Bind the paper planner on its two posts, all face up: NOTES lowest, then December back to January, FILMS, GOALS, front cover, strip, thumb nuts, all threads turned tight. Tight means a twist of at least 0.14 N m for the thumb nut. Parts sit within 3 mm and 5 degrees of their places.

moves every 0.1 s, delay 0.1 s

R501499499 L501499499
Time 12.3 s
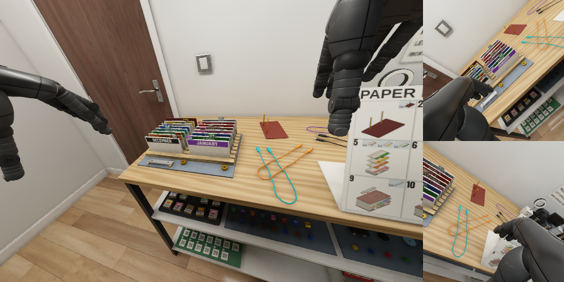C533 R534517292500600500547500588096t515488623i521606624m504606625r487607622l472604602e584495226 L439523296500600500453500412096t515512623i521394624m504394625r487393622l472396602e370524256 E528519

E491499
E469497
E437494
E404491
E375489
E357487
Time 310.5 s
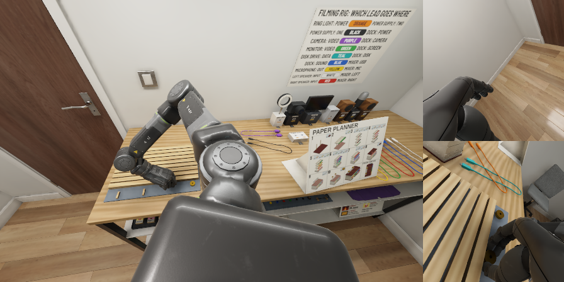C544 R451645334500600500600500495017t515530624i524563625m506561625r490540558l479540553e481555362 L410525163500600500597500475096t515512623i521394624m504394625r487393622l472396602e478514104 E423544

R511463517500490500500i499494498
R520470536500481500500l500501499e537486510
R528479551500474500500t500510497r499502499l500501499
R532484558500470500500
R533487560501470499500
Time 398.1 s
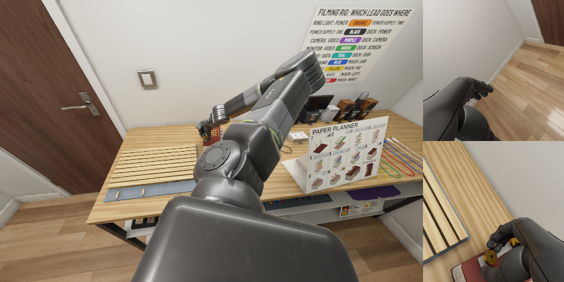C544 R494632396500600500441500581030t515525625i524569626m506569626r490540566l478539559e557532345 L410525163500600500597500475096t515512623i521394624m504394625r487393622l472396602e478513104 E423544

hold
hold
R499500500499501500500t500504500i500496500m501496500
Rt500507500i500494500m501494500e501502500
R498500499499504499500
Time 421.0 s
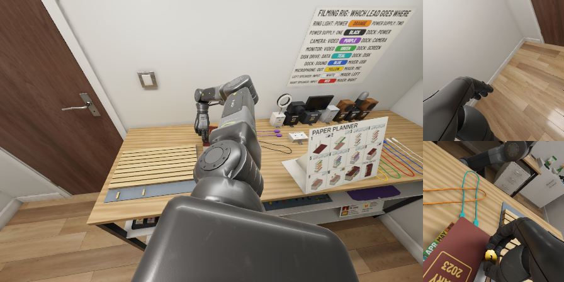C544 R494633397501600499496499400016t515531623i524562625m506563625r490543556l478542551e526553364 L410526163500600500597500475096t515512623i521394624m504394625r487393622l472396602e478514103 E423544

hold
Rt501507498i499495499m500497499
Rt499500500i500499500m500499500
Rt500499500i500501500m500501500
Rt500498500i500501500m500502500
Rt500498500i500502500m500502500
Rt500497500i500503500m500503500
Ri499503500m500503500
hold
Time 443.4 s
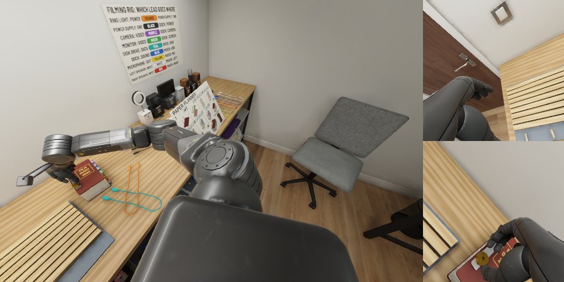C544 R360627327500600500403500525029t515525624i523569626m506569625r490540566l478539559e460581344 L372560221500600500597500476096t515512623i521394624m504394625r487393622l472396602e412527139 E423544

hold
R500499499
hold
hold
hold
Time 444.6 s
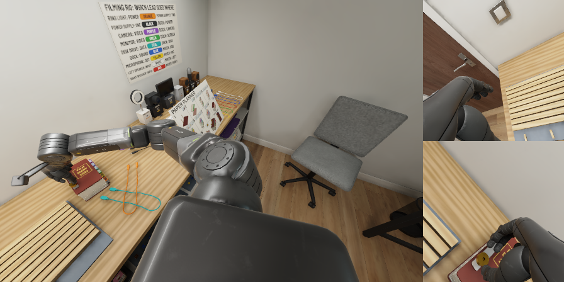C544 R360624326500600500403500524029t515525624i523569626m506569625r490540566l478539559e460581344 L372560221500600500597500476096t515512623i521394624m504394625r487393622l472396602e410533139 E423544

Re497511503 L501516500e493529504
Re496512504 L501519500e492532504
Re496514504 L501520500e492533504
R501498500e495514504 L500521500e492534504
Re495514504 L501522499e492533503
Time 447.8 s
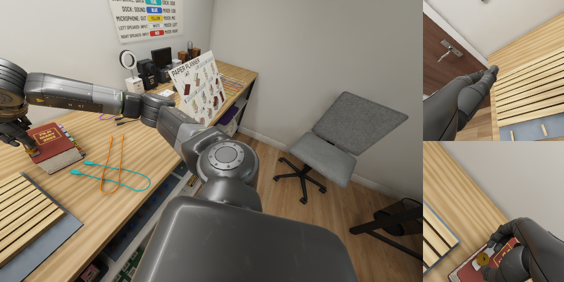C546 R375590323500600500403500525029t515525624i523569626m506569625r490540566l478539559e466568347 L387557218500600500597500476030t561400577i526360602m504349605r483359602l460379588e411549143 E423544

Lt483531512i491579523m501599491r505587502l509555515
Lt473542503i496570510m502586456r507590465l516578487
Lt470537495m501544451r506556447l514561461
Lt479526495m500511473l511527461
Lt488515495i500503499m501501494l504504481
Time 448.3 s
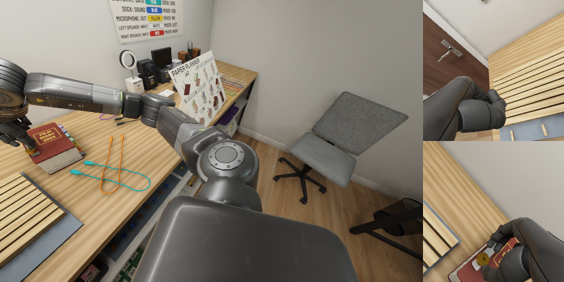C546 R375590323500600500403500525029t515525624i523569626m506569625r490540566l478539559e466568347 L387557218500600500597500476000t530446585i517446626m506456578r490460575l477461573e411549143 E423544

Lt496505497i500502499m500500498r500500495l501501494
L502500504500501501500t497503497i500505499l500500495
R500500498 L503502512500503504500e499495503
R500500498500499500500 L506505526500507508500t499501499i501504499l500499498e499486505
L509507541501511513500e496485513
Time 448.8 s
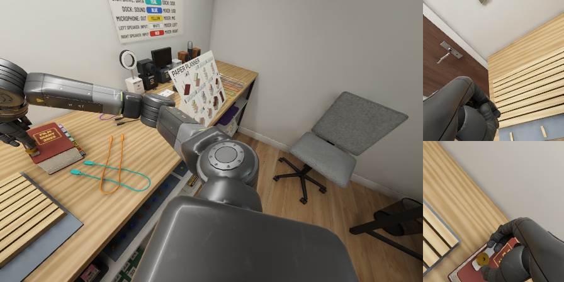C546 R374590322500600500403500524029t515525624i523569626m506569625r490540566l478539559e466568347 L387558221496600500596504473000t521455580i517451625m506456575r490460566l478461559e411546145 E423544

L511510553501514516500i500501500e491494526
L512513562501516519500e488503538
L512513566501518520500e488508541
L513514568502519521500e490512544
L513514567502519521500e493518547
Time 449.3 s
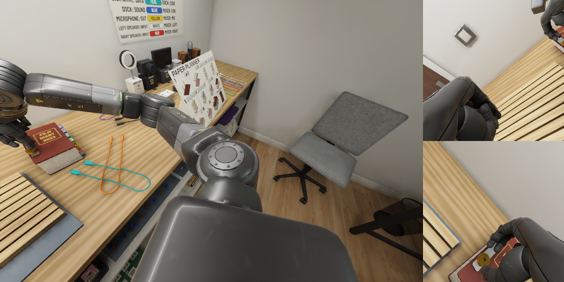C546 R374590322500600500403500524029t515525624i523569626m506569625r490540566l478539559e466568347 L391564250467594506580531449000t521456580i517452625m506456575r490460566l478461559e406546163 E423544

L513515567502518521500e496518547
L512515567502518521500e499516545
L512515567502518521500e501514543
L511515566502519521500e503514540
L511515565502519521500e506515540
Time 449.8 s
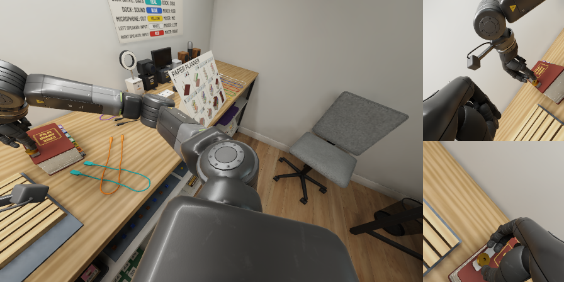C546 R374590322500600500403500524029t515525624i523569626m506569625r490540566l479539559e466568347 L397571286441577523545556430000t521456580i517452625m506456575r490460566l478461559e406554186 E423544

L510516565502518521500e508515540
L508517563502517520500
L503518556502515517500e512529532
L495521545501512513500e514538525
L487524533501507508500e513535519
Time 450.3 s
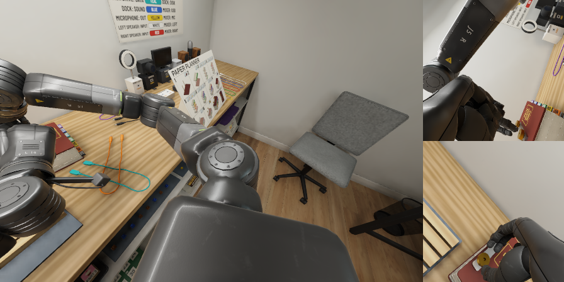C546 R374590322500600500403500524029t515525624i523569626m506569625r490540566l478539559e466568346 L401579318429554544503566425000t521456580i517452625m506456575r490460566l478461560e411565203 E423544

L481524521501503504500e512531513
L480522514e511529509
L482518509
L488512505
L494505502
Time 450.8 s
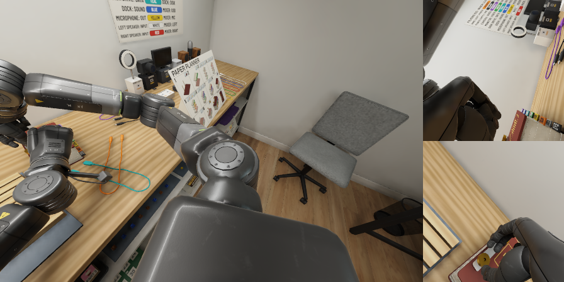C546 R374590322500600500403500524029t515525624i523569626m506569625r490540566l478539559e466568346 L393590328428551548497566425000t521456580i517452625m506456575r490460566l478461560e416576208 E423544

hold
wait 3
L501498498
R502498498 L502497498
hold
hold
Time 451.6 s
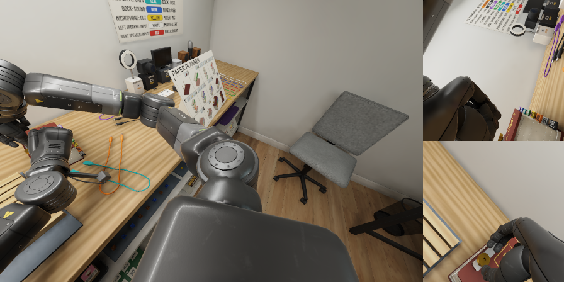C546 R375590322500600500403500524029t515525624i523569626m506569625r490540566l478539559e466568346 L392591329428550548497566425000t521456580i517452625m506456575r490460566l478461560e417576208 E423544

R501499499
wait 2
L501507499
L501514499
L501517499
L501514499
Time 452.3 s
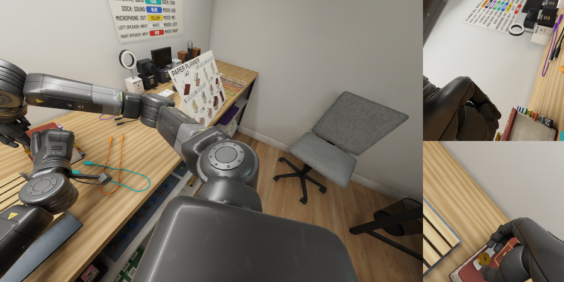C546 R375590322500600500403500524029t515525624i523569626m506569625r490540566l478539559e466568346 L392595329428550548497566425000t521456580i517452625m506456575r490460566l478461560e418580208 E423544

L501512499
L501508499
L501507499
L500508499
Li501504499
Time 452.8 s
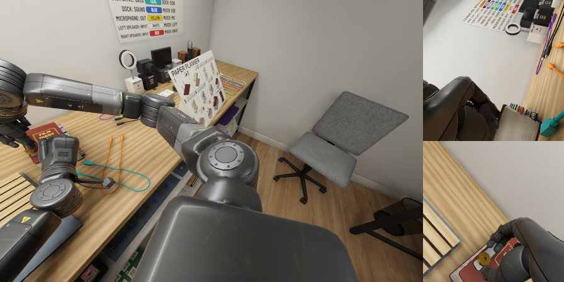C546 R375590322500600500403500524029t515525624i523569626m506569625r490540566l478539559e466568347 L392599329428550548496566425000t521456580i517449626m506456575r490460566l478461560e419583208 E423544

hold
hold
R500504500 Li501507498
R499509500500500501500
R499511500 Li501508498
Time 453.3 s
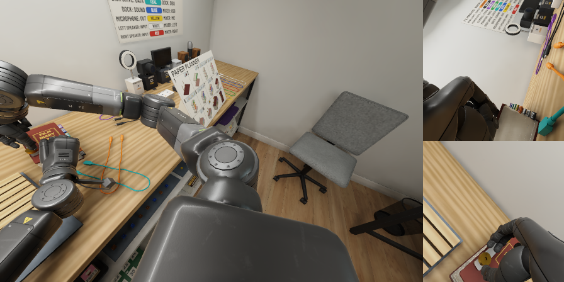C546 R374592322500600500403500524029t515525624i523569626m506569625r490540566l478539559e466569347 L392600329428550548496567426000t521456580i516447626m506456575r490460566l478461560e419583209 E423544

R500509500 Li502509497
R501507500
R501506499
hold
R500500499 Li501509497
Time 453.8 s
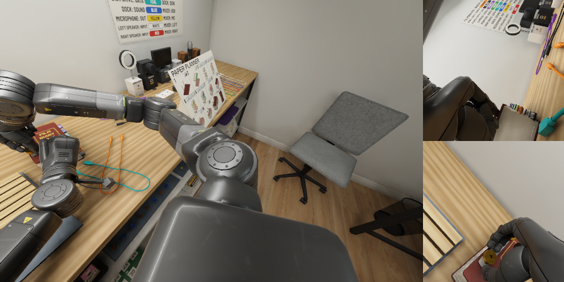C546 R374596322500600500403500524029t515525624i523569626m506569625r490540566l478539559e467571347 L392599329428549548496567426000t521456580i517448626m506456575r490460566l478461560e419583209 E423544

Li501510497
hold
Rm500500501 Li502513496
Rt500505500i500494500m500496501 Li502513495
L500506499i503514495
R500499499t500505500i500494500m500495500
R500499499500500499500t500503499i500498499m500497499
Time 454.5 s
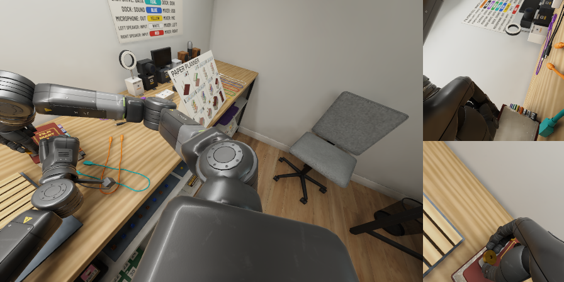C546 R374596322499600500403499524022t515528625i524564626m506566626r490540566l478539559e467571347 L391599329427549548496567426000t521456580i519449626m506456575r490460566l478461560e419583209 E423544

R501499499500503499500t501516495i499493498m500492497r500500498l500500499 Li501515494
R501499500500509500500t503529489i498487495m499488494r500500497l501500497 Li500515494
R500499499500519500500t503525491i498488496m500490496 Li498515494
R499499499500531500500i498487496m500490496r500500497 Li495514494
R499499499501539500500t504525490i498486495m500489495r500500497l501500498
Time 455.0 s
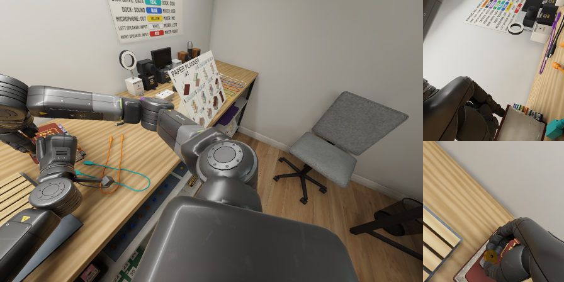C546 R374596322500600499412501547016t514532624i524562625m506563624r490540563l479539557e463570345 L391598329427549548496568426000t521456580i524452625m506456575r490460566l478461560e419583209 E423544

R499499499501543500500t504527489i498485495m499488495l500500498e476490480 Li496513494
R500499500501544500500t505521492i498489496m499490496r500500497l500500498e475477481
R500499501501543499500t507519493i497491497l500500498e476469481
R501499501500543499500t507518494i497494498r500501497l500501498e475466478
R501499501500543499500t507517495i497494498m501490496l500501498e475467473 Li503515494
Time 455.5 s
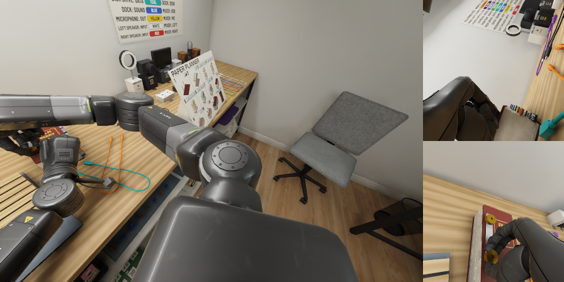C546 R373596322500600500466500594015t512532623i525560624m505564625r490540559l479540553e451560335 L392599329428549549496567426000t521456580i517451625m506456575r490460566l478461560e419583209 E423544

R502499501501535500500t507514496i498495499m501491497l500501498e481475476
R502498501501518500500r499501499 Li504515493
Ri498497499l500501499
R504499500t502513496i498496498m499489496r500501499 Li504515494
Rt501512497r500501499 Li504516493
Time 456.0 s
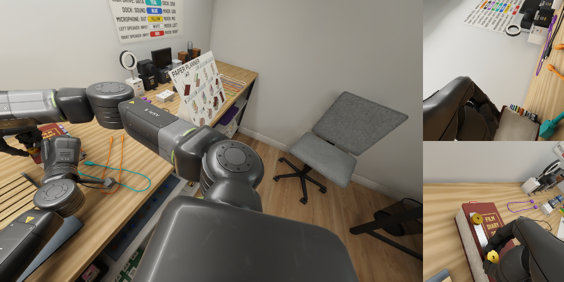C546 R373596322499600501497499600014t516533624i524559625m507565625r490541557l478541551e446554329 L392599329428549549496567426000t521456580i517451625m506456575r490460566l478461560e419583209 E423544

Rt501509498i499496499m499492498
Rt500504499i500497499m500498499
Rt499501499i500499500m501502500r500499501
Rt499500499i500500499m501503500
Rt499500499i500501500m500503500
Rt499499500i500501500m500503500
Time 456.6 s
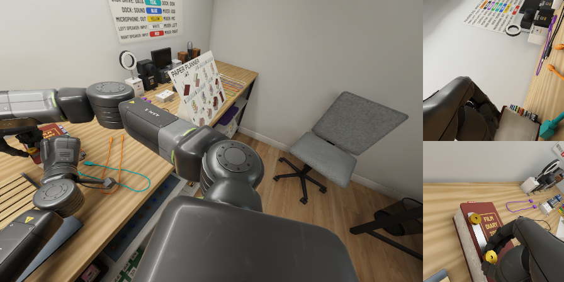C546 R374596322500600501498499600019t517530624i524562625m507566625r490541557l478542551e446554329 L392599329428549548496567426000t521456580i517452625m506456575r490460566l478461560e419583209 E423544

Rt499496500i500506500m500504500r500500501l500499501 Li504516493
Rt498495500i499507500m500502500r500499504l500500503
Rt498495500l500499504
R500499499500500500500t499498500r500501505l501497504
Rr500500505l501498504
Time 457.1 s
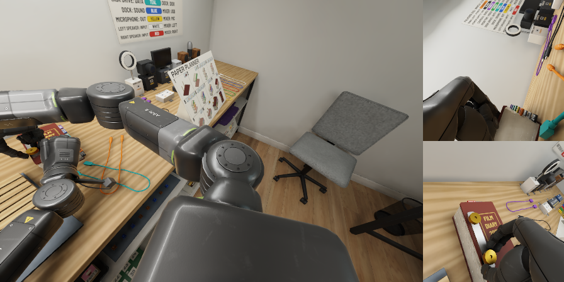C546 R374596322500600500497500600030t516525624i524569625m507570625r490540561l478541555e446554329 L392599329428549548496567426000t521456580i517452625m506456575r490460566l478461560e419583209 E423544

R500498499l501499504
R500496499500499500500i500499500r500500502e500492501
R500496499500491500500r500500502e505488508
R500496499500481500500l500500501
R501498500500472500500 Li504517493
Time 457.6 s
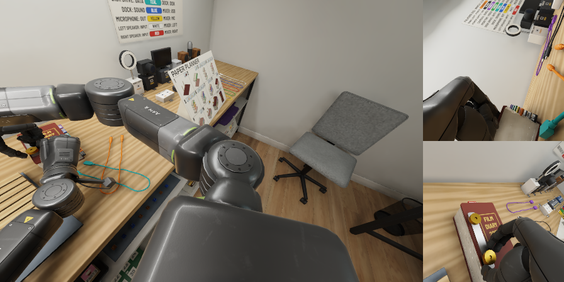C546 R374595322500600501489500599029t515525624i524569625m507569625r490540566l479539559e448550332 L392599329428549549496567426000t521456580i517452625m506456575r490460566l478461560e419583209 E423544

R501499500500470500500
R501501500500479500500
R500503498 Li504515494
R500503498
hold
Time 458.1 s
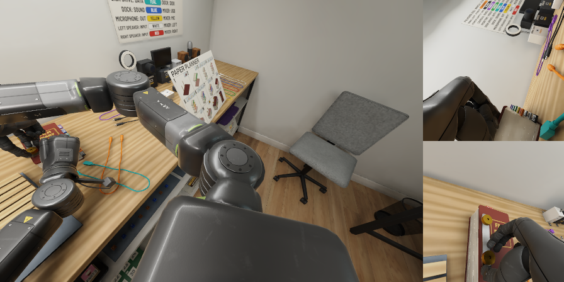C546 R374596322500600501457499590029t515525624i524568625m507569625r490540566l479539560e453550338 L392599329428549548496567426000t521456580i517453624m506456575r490460566l478461560e419583209 E423544

hold
R500499500499500500500t500501500i500498500m500497500 Li503514494
Rt500504500i500496500m500495500
Ri500496500m500495500
R500500499500501500500i500496500m500495500
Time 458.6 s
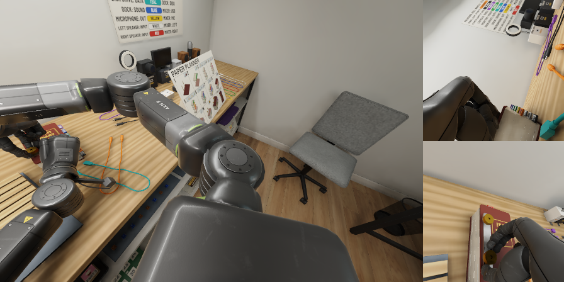C546 R374596322500600500457500590024t516527624i524566625m507566625r490540566l479539560e454550338 L392599329428549548496567426000t521456580i517453624m506456575r490460566l478461560e419583209 E423544

R500500499500506500500t499503500i500496500m500496500 Li503513494
R500499499500513500500t499503500m500499499
R500500499500526500500t500507498i499497499m499496498r500500499
R500500499500534500500t503523491i498490496m499488494r500500497l500501498e479494473
R500499499500526500500t506537483i497483493m499481491l501500497
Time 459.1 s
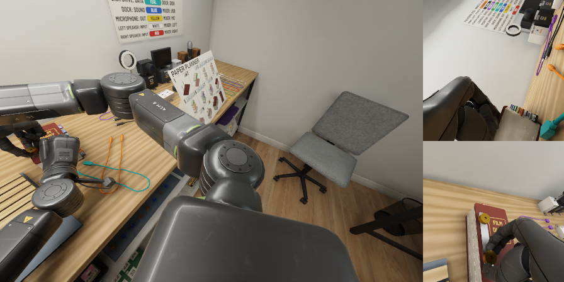C546 R374596322500600499482501598019t514529624i524562625m506563625r490540566l479539560e448550331 L392599329428549548496567426000t521456580i517453624m506456575r490460566l478461560e419583209 E423544

Rt508537482i497482493m499480491r500500497
Rt507530487i498485495m498482492r500500497l501501497 Li502512495
Rt504525490i498489496m498484493r500500497l501500497 Li502511495
Rt503526489i498488496m499484493r500500497 Li502511495
Rt501514496i499494498m500492497r500500499l500499500 Li498511495
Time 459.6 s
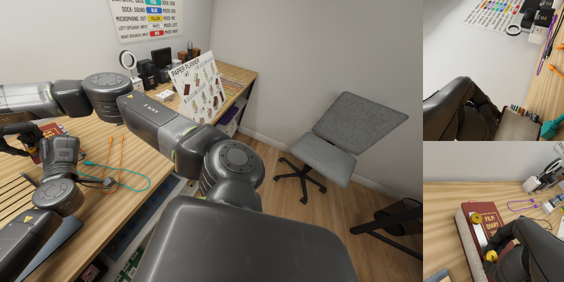C546 R374596322499600499497501600014t516532623i524560625m505563625r490540561l479540555e447549329 L392598329428549548496567426000t521456580i521453624m506456575r490460566l478461560e419583209 E423544

Rt499500500i501500500m500499500r500500502l500500502 Li495510495
Rt500499500i500501500m500501500r500500502l500500501 Li494508496
Rt500499500i500502500m500502500l500500501 Li494508495
Rt500499500i499502500 Li495508496
Rt500498500i499502500m500502500 Li500509495
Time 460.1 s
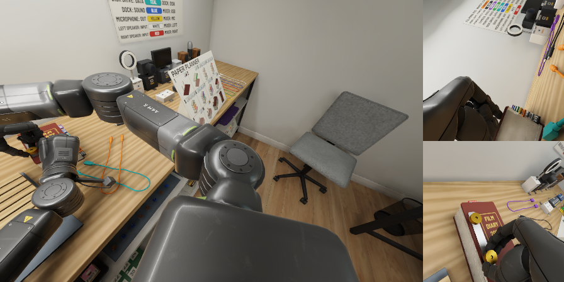C546 R374596322500600499497501600019t516530624i524563625m506565625r491540562l479539556e447549330 L392599329428549549496567426000t521456580i517452624m506456575r490460566l478461560e419583209 E423544

Rt500497500i499503500m500503500 Li500507497
Ri500502500 Li500508497
Rt500498500i500502500r500500501l500500501 Li501511496
Rt499498500i501502500r500500502l500500502 Li502512495
Ri501502500m500501500 Li501511495
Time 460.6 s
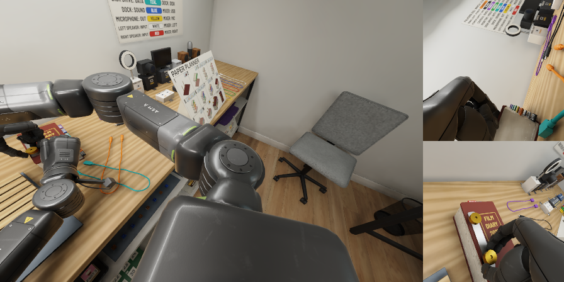C546 R374596322500600499497501600026t516527624i523566625m506568625r491540563l479539556e446549330 L392599329428549548496567426000t521456580i517451625m506456575r490460566l478461560e419583209 E423544

Rr500500502l500500502 Li502512495
R500495499t499499501l500500502e498494498
R500487499i500501501r499500502e499486498 Li503513494
R497481502500493500500e504482503 Li502513495
R493482506500481500500i500501500
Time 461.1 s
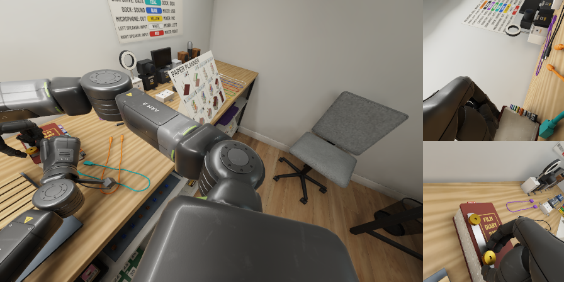C546 R373593322500600499497501600029t515525625i524569626m506569625r490540565l478539559e447544330 L392599329428549548496567426000t521456580i519451625m506456575r490460566l478461560e419583209 E423544

R488488511500468500500 Li499512495
R483495514500458500500 Li502513495
R481500515500454500500
R481500515500453501500 Li502511496
R481501515500453501500 Li502511495
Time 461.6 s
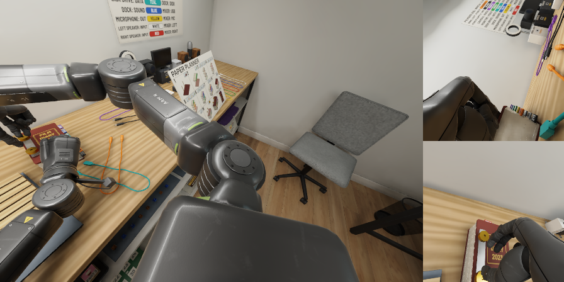C546 R366589328501600499438501578030t515525625i524569625m506569625r490540566l478539560e456543340 L392599329428549548496567426000t521456580i517452624m506456575r490460566l478461560e419583209 E423544

R482501514500456501500
R485501512500463501500
R489499508500474502500 Li502513495
R494499504500485501500
R497500501500493501500
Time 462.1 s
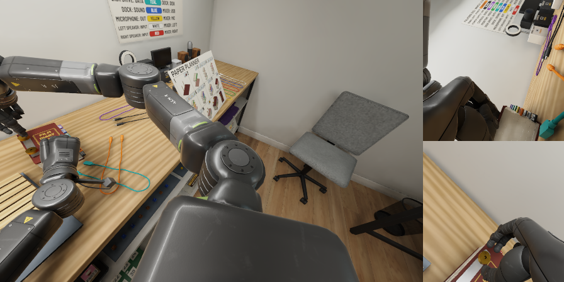C546 R359590335500600500404500527030t515525625i524569625m506569625r490540566l478539560e459547343 L392599329428549548496567426000t521456580i517451625m506456575r490460566l478461560e419583209 E423544

hold
R500500500
hold
hold
R501504498
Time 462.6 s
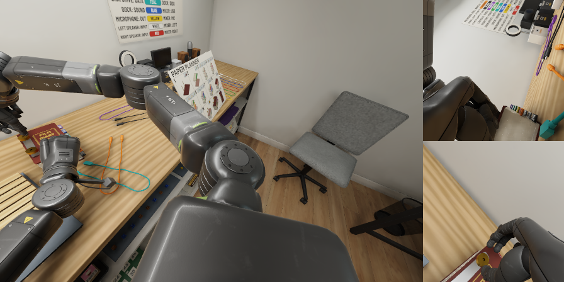C546 R358590335500600500403500523030t515525625i524569625m506569625r490540566l478539560e459547344 L392599329428549548496567426000t521456580i517451625m506456575r490460566l478461560e419583209 E423544

R501510498500501499500
R501512498
R500510499
R500508499 Li503514494
R500506499
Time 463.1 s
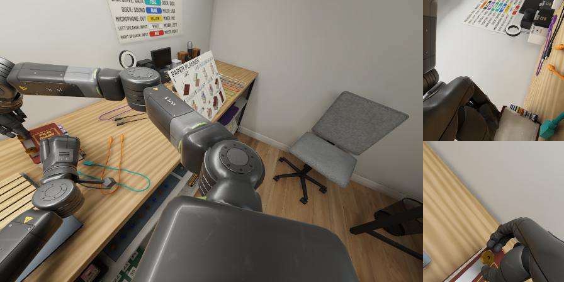C546 R358594335501600500403501524030t515525625i524569625m506569625r490540566l478539560e459549344 L392599329428549548496567426000t521456580i517451625m506456575r490460566l478461560e419583209 E423544

R500503499
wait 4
R500500499
Rt500500499
hold
R500500500
Li503514494
hold
R500500499t500503500i500496500m500495500
hold
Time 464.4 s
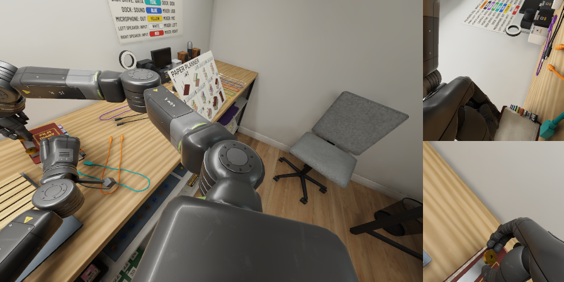C546 R358596335500600500403500524029t515525624i524569625m506569625r490540566l478539560e459550344 L392599329428549548496567426000t521456580i517452625m506456575r490460566l478461560e419583209 E423544

R500500499500499501500t500503501i500496500
Rt500503500i500495500m500496500
R500500499500503500500
R500500499500509500500t500502500i500499500m501500500
R500500499500519500500t501515496i499495498m500493497r500501499l501500499 Li503515494
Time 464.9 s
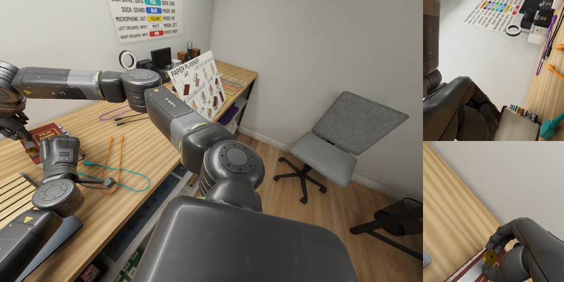C546 R358596335500600500404500526020t515528624i524562625m506563625r490540566l478539560e459550343 L392599329428549548496567426000t521456580i517452625m506456575r490460566l478461560e419583209 E423544

R500501499500531500500t503528490i498488496m499487494r500500497l501500497
R500500499500539499500t505534485i497484494m499482492
R500500500500543499500t505531487i497486495r500500497 Li503513495
R500500500500544500500i497486495m499482492r500500497l501500497
R500500500500543500500t504523491i498490496m498485494
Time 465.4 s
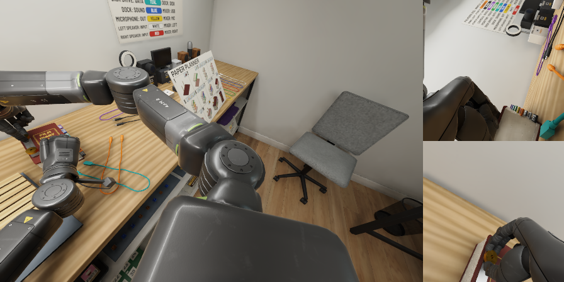C546 R358596334500600499435501576015t514532624i523560625m508563625r490540563l479539557e450547334 L392599329428549549496567426000t521456580i517453624m506456575r490460566l478461560e419583209 E423544

R500500500500542499500t504519494i499492498m498489496r500500497 Li503513494
R500500499501541499500t504514496i499494498m499491497r500501497l500500498
R501500499501534499500t504511497i500497499m499492498l500500498
R501500499500520500500t505511497m499492497r500501497l500501498
Rt506510497i499498499m499491496r500501498l500501498 Li504515493
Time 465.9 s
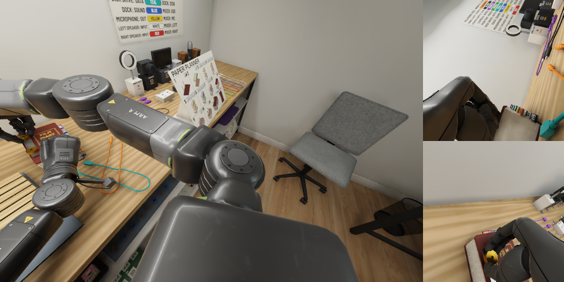C546 R358596335500600500495500600016t512531624i524560625m506564626r490540558l479539553e439548315 L392599329428549549496567426000t521456580i517452625m506456575r490460566l478461560e419583209 E423544

Rt507512497i498496499m500489496
Rt507516495i498494498m500488495r500501499l500501499
Rm500489496 Li504515493
Rt502507498i499498499m500496498 Li504516493
Rt500499500i500501500m500501500r500499500l500499500
Rm500502500
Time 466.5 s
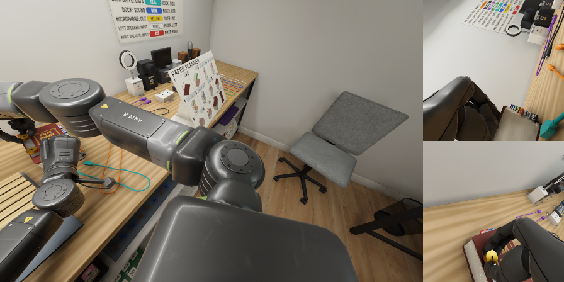C546 R358596335499600499498500600016t512531624i524560624m506564626r490542556l478541551e438548315 L392599329428549549496567426000t521456580i517452624m506456575r490460566l478461560e419583209 E423544

Rt500498500i500502500m500502500 Li503514494
Rt501498500i500503500m499502500
Rt501496500i500504500m499503500
Ri500504500
Rt500498500m500502500 Li503513494
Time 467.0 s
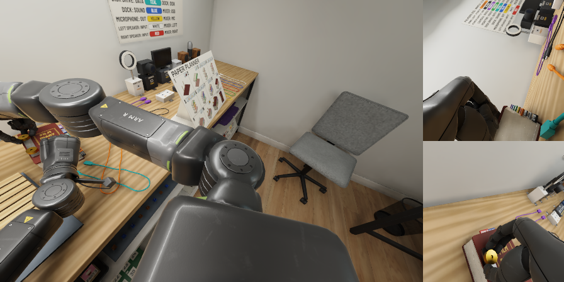C546 R358596335499600499498501600026t513526624i524565624m505568626r490540557l478540551e438548315 L392599329428549548496567426000t521456580i517453624m506456575r490460566l478461560e419583209 E423544

hold
Ri500502500
R500498499 Li503514494
R500497499500499500500 Li504515493
R500496499500492500500r500500501l501500501
R501496499500483500500t501500501i500501501m501500500r500500504l501500503 Li503514494
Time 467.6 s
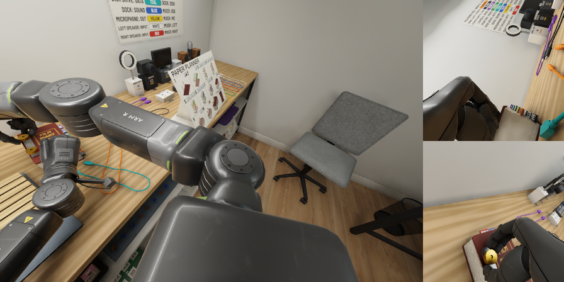C546 R358595334500600499493501600028t513526624i524567624m505569626r490540557l478540551e439547316 L392599329428549548496567426000t521456580i517452624m506456575r490460566l478461560e419583209 E423544

R502497500500474500500t502499501r500500507l501499503 Li504515493
R501498500500469500500i499501501l500499506
R500501500500477500500 Li503515494
R500503499r500500502 Li504515493
R500503498r500500502 Li503514494
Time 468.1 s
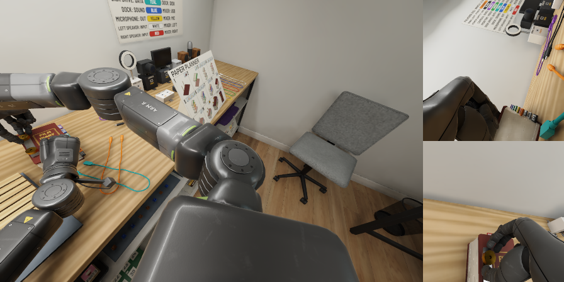C546 R358596334500600500457500590029t514525625i524569626m506569626r490540564l478539558e446547329 L392599329428549548496567426000t521456580i517453624m506456575r490460566l478461560e419583209 E423544

R500501500500500500500l501500502
Rt501500500r500500502
hold
hold
Rt500506500i500495500m500495500
R500500499501500500500m500494500
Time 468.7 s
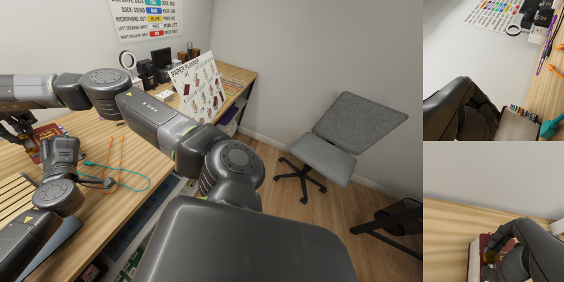C546 R358596335500600499457501590030t515524625i523569626m506569626r491540566l479539560e447547330 L392599329428549548496567426000t521456580i517452624m506456575r490460566l478461560e419583209 E423544

Rt500506500i500494500m500494500
R500500500501501500500t501508498i500496499m500496498l500500499
R500500499500506500500t503524492i498488496m500489495r500500497l500500498
R500500499500513500500t505536483i497481492m499483491l500500497
R500500499500524500500t504531486i497483493m499486493l501500497
